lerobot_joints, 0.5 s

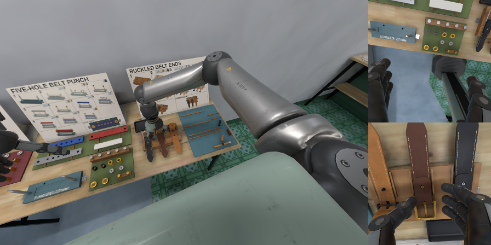R joints 90 9 -113 83 -67 2 80, 526 -20 71, 0 0 -100, 8 100 0, 42, tips 0 -31 145, 23 28 146, 0 29 146, -23 29 146. L joints 153 61 -136 128 -83 28 -123, 399 339 347, 0 0 -100, 0 -100 0, 126, tips 0 76 145, 23 -74 147, 0 -74 147, -23 -74 147. Torso joints 790. Base. Head -22 54. Camera 123 -25 707, 54 -22 -81, -37 -93 0
{"right_j1.pos": 89.8, "right_j2.pos": 9.0, "right_j3.pos": -112.9, "right_j4.pos": 83.4, "right_j5.pos": -67.0, "right_j6.pos": 2.2, "right_j7.pos": 79.6, "right_grip.pos": 33, "right_thumb_x.pos": 0.0, "right_thumb_y.pos": -30.9, "right_thumb_z.pos": 145.4, "right_index_x.pos": 23.0, "right_index_y.pos": 28.4, "right_index_z.pos": 146.2, "right_middle_x.pos": 0.0, "right_middle_y.pos": 28.8, "right_middle_z.pos": 146.3, "right_ring_x.pos": -23.0, "right_ring_y.pos": 29.0, "right_ring_z.pos": 146.5, "left_j1.pos": 152.8, "left_j2.pos": 60.5, "left_j3.pos": -135.9, "left_j4.pos": 127.7, "left_j5.pos": -83.4, "left_j6.pos": 28.3, "left_j7.pos": -123.0, "left_grip.pos": 100, "left_thumb_x.pos": 0.0, "left_thumb_y.pos": 75.7, "left_thumb_z.pos": 144.9, "left_index_x.pos": 23.0, "left_index_y.pos": -74.0, "left_index_z.pos": 146.6, "left_middle_x.pos": 0.0, "left_middle_y.pos": -74.0, "left_middle_z.pos": 146.6, "left_ring_x.pos": -23.0, "left_ring_y.pos": -74.0, "left_ring_z.pos": 146.6, "t1.pos": 789.9, "forward.pos": 0.0, "left.pos": 0.0, "turn_left.pos": 0.0, "pan.pos": -22.0, "tilt.pos": 54.0}

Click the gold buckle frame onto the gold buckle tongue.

{"right_j1.pos": 92.1, "right_j2.pos": 11.5, "right_j3.pos": -115.6, "right_j4.pos": 75.6, "right_j5.pos": -65.7, "right_j6.pos": 8.0, "right_j7.pos": 70.0, "right_grip.pos": 34, "right_thumb_x.pos": 0.0, "right_thumb_y.pos": -30.9, "right_thumb_z.pos": 144.5, "right_index_x.pos": 23.0, "right_index_y.pos": 28.5, "right_index_z.pos": 146.2, "right_middle_x.pos": 0.0, "right_middle_y.pos": 29.1, "right_middle_z.pos": 146.4, "right_ring_x.pos": -23.0, "right_ring_y.pos": 28.4, "right_ring_z.pos": 146.6, "left_j1.pos": 152.8, "left_j2.pos": 60.5, "left_j3.pos": -135.9, "left_j4.pos": 127.9, "left_j5.pos": -83.4, "left_j6.pos": 28.3, "left_j7.pos": -122.9, "left_grip.pos": 100, "left_thumb_x.pos": 0.0, "left_thumb_y.pos": 75.7, "left_thumb_z.pos": 144.9, "left_index_x.pos": 23.0, "left_index_y.pos": -74.0, "left_index_z.pos": 146.6, "left_middle_x.pos": 0.0, "left_middle_y.pos": -74.0, "left_middle_z.pos": 146.6, "left_ring_x.pos": -23.0, "left_ring_y.pos": -74.0, "left_ring_z.pos": 146.6, "t1.pos": 790.3, "forward.pos": 0.0, "left.pos": 0.0, "turn_left.pos": 0.0, "pan.pos": -21.8, "tilt.pos": 54.1}
